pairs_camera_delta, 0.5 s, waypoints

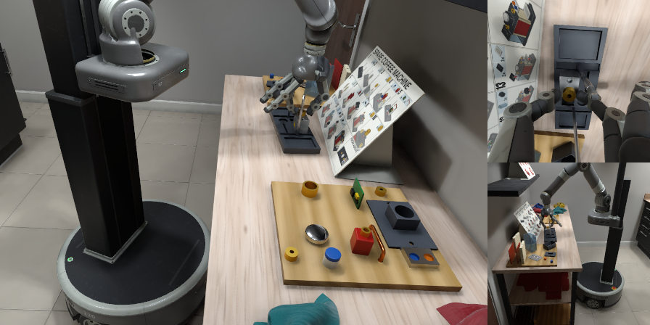R 189 -171 1071, -8 83 55, -99 -2 -13, 26, tips 0 -26 176, 30 120 161, 0 24 178, -30 124 157. Base. Camera 1329, 8 -83 -55

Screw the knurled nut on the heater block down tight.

position x=-12 y=-1 z=-1 rotation rx=-0.1 ry=-0.4 rz=+0.6 grip=+1 thumb thumb_x=+0 thumb_y=+0 thumb_z=+0 index index_x=+0 index_y=+4 index_z=-4 middle middle_x=+0 middle_y=+0 middle_z=+0 ring ring_x=+0 ring_y=+0 ring_z=+0 | base forward=+0 left=+0 turn_left=+0.0
